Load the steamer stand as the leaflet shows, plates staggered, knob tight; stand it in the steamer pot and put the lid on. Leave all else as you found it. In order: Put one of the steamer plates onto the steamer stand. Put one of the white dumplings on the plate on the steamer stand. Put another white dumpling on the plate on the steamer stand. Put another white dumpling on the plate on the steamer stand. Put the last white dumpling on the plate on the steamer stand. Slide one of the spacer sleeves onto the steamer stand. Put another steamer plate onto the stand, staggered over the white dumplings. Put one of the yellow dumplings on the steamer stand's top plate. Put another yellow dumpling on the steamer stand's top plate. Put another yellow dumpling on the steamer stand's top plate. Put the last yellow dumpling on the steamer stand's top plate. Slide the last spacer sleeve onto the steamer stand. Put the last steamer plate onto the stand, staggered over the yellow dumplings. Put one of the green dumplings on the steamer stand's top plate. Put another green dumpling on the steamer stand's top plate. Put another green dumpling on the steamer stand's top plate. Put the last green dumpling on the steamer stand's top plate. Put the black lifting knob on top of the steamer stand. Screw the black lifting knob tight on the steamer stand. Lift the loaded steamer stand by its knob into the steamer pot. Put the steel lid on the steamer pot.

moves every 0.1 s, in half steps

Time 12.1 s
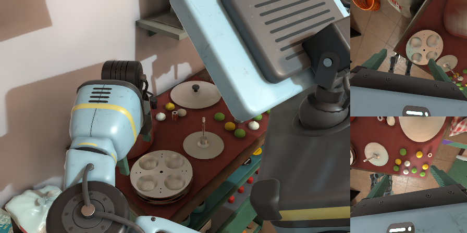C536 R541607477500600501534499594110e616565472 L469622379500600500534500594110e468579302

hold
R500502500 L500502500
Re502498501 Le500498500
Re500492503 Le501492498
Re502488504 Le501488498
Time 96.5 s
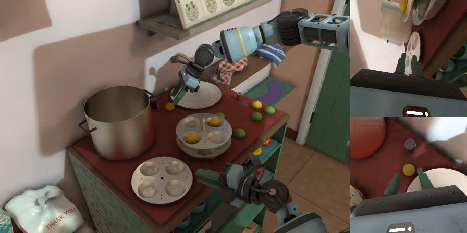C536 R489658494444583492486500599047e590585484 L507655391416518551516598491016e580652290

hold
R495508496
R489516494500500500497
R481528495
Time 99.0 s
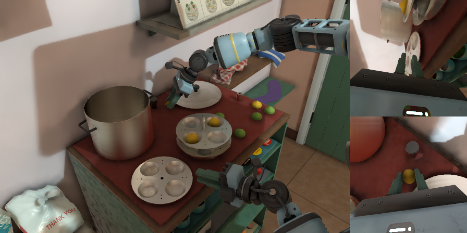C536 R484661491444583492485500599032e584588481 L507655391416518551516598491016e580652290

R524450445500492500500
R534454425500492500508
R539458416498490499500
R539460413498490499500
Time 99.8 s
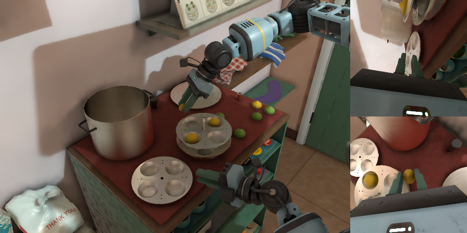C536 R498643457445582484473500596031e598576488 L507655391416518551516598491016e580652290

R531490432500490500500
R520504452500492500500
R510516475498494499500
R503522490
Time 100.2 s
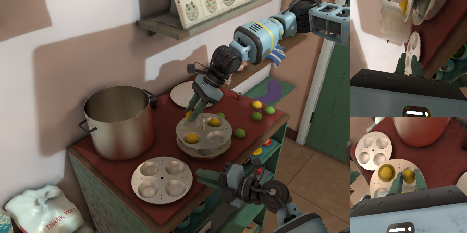C536 R503644446447583482467500595031e599577488 L507655391416518551516598491016e580652290

R501516498500498500500
hold
hold
R500510500
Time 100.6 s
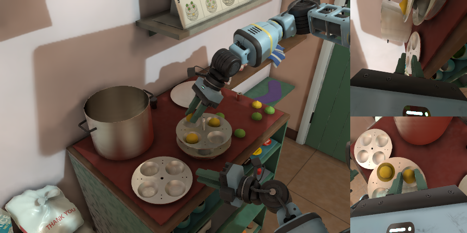C536 R503646446447583481467500594031e599578488 L507655391416518551516598491016e580652290

R499518502
R499514502
R499506502500500500511
hold
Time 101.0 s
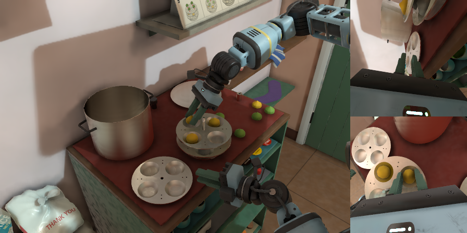C536 R503648446447582481467500594032e598579488 L507655391416518551516598491016e580652290

hold
hold
R503498500
R509488502
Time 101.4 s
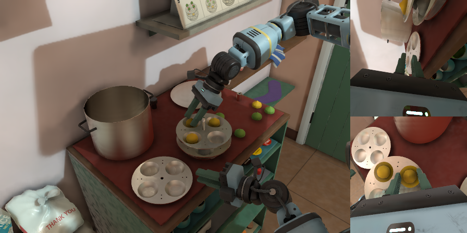C536 R503648446447583481467500594042e598579488 L507655391416518551516598491016e580652290

R517476508501502498500
R538470523502506491500
R560468537502512481505
R579480552503514477500
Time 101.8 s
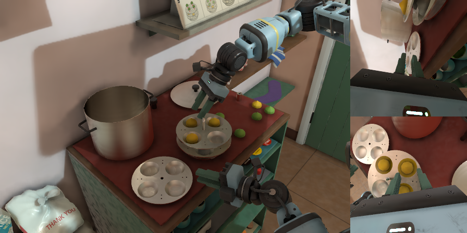C536 R511642451452586485471501596047e605575490 L507655391416518551516598491016e580652290

R591494559503514477500
R594508565502514478500
R593514566503512480500
R594518565503512480500
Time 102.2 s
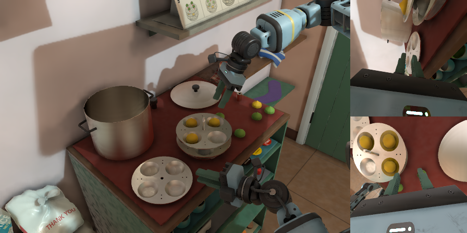C536 R531643464465593491482503598047e622573491 L507655391416518552516598491016e580652290

R593520564503512480500
R591524565503512480500
R591526565503514480500
R590528564503514477500
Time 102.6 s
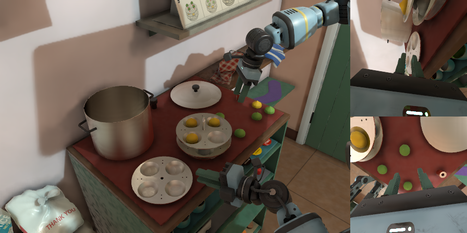C536 R552648478478598496492503600047e637571490 L507655391416518552516598491016e580652290

R588532563503514477500
R579538555503514477500
R565540544504514475500
R538536526504512483500
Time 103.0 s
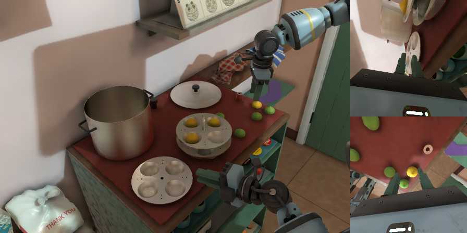C536 R569655490496600499503501600047e642571488 L507655391416518551516598491016e580652290

R515530510502506491500
R504518501501502496500
hold
hold
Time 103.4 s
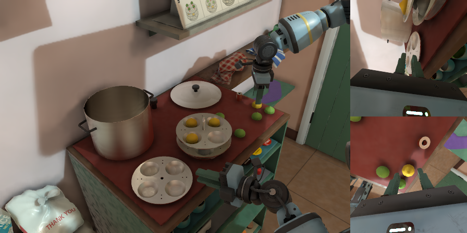C536 R571660491500600500506500600047e640571489 L507655391416518551516598491016e580652290

R501514498500500500497
R504528495500500500496
R505536497
R501534498500500500497
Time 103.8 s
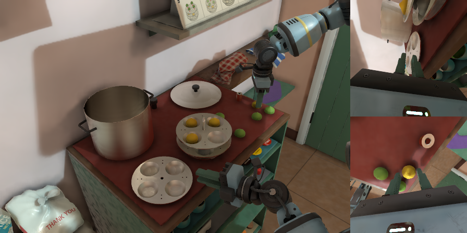C536 R572665491500600500506500600043e639572489 L507655391416518551516598491016e580652290

R498520499
R500506500500500500497
hold
R502500501500500500497
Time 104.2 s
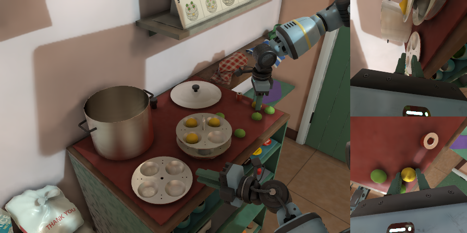C536 R572667491500600500506500600037e638573489 L507655391416518551516598491016e580652290

hold
hold
R500500500
R500500500500500500497
R500500500500500500496
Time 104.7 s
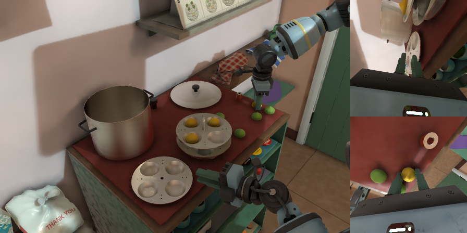C536 R572667491500600500506500600033e638573489 L507655391416518551516598491016e580652290

R500500500500500500508
hold
R500500500500500500508
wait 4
R500488500
R497474498
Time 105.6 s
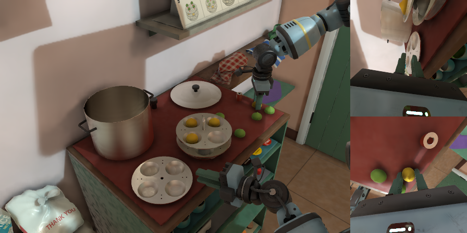C536 R572666491500600500506500600031e638573489 L507655391416518551516598491016e580652290

R487464484
R473462466
R460462445
R446464426
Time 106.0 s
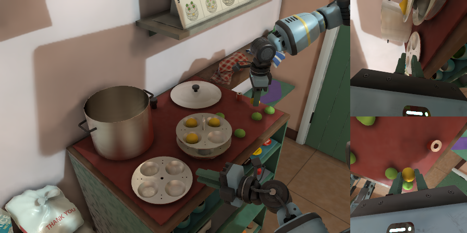C536 R566658484500600500506500600031e636572489 L507655391416518551516598491016e580652290

R441468420
R438470417
R439472416
R439474416e418508501
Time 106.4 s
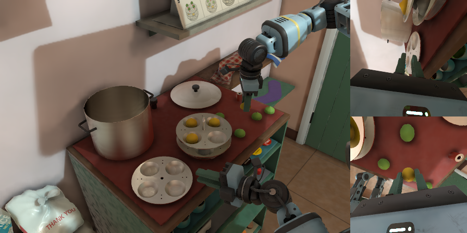C536 R553651466500600500506500600031e622575491 L507655391416518551516598491016e580652291

R439476416e408504496
R438476415
R439478416
R436478416
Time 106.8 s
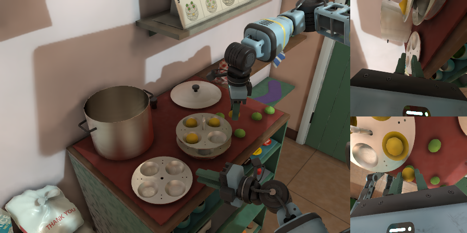C536 R540646447500600500506500600031e602577489 L507655391416518551516598491016e580652291

R436484416
R440486419
R450496432e422504466
R461506449e441504471
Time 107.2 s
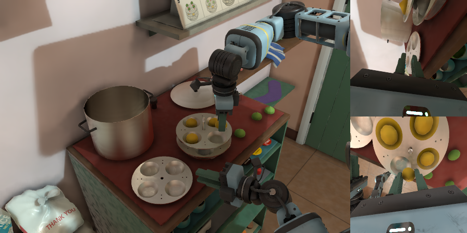C536 R527644430500600500506500600031e582579482 L507655391416518551516598491016e580652291

R480516471e468508482
R495522491
R500516500
hold
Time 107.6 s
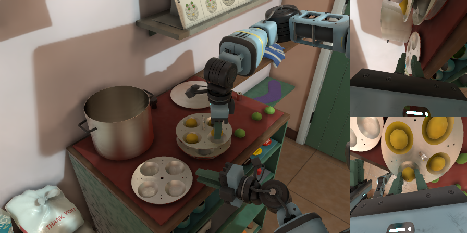C536 R524647427500600500506500600031e578580480 L507655391416518551516598491016e580652291

hold
R500508500
R502518501
R502514501
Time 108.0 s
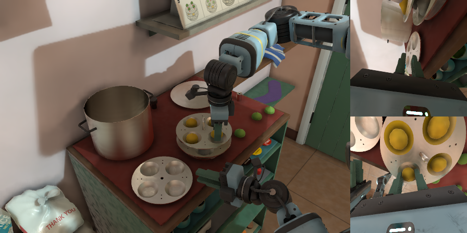C536 R524649427500600500506500600031e578581479 L507655391416518551516598491016e580652291

R500504500500500500511
hold
hold
hold
R500498500
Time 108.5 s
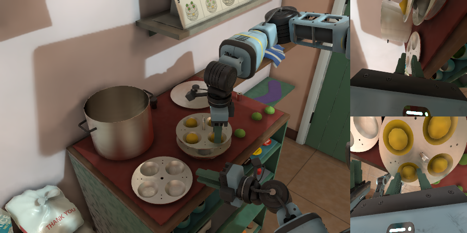C536 R524650427500600500506500600042e578582479 L507655391416518551516598491016e580652290

R500488500
R502478501
R505470509500504500500
R511466524500508503497
